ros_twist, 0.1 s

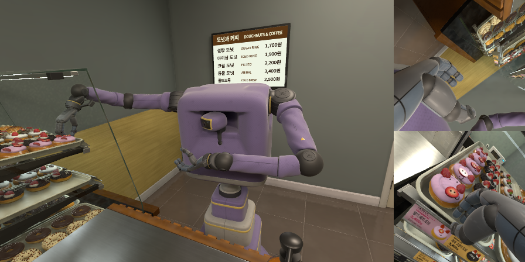R 447 -597 1167, 0 0 -100, 99 -11 0, 11, tips 19 33 102, 26 59 107, 7 59 107. L 301 -139 1054, -13 -88 46, 11 45 89, 54, tips 17 -5 106, 26 -75 107, 7 -75 107. Camera 1048 268 1422, -88 -38 -29, -38 92 -6

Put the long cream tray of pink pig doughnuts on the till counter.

right_twist: {linear: {x: 0.005, y: -0.009, z: -0.012}, angular: {x: 0.00, y: 0.00, z: 0.00}}
right_gripper: {position: 0.021}
right_thumb: {thumb_x: -0.012, thumb_y: -0.018, thumb_z: 0.001}
right_index: {index_x: 0.000, index_y: 0.000, index_z: 0.000}
right_middle: {middle_x: 0.000, middle_y: 0.000, middle_z: 0.000}
left_twist: {linear: {x: 0.000, y: 0.000, z: 0.000}, angular: {x: 0.00, y: 0.00, z: 0.00}}
left_gripper: {position: 0.054}
left_thumb: {thumb_x: 0.000, thumb_y: 0.000, thumb_z: 0.000}
left_index: {index_x: 0.000, index_y: 0.000, index_z: 0.000}
left_middle: {middle_x: 0.000, middle_y: 0.000, middle_z: 0.000}
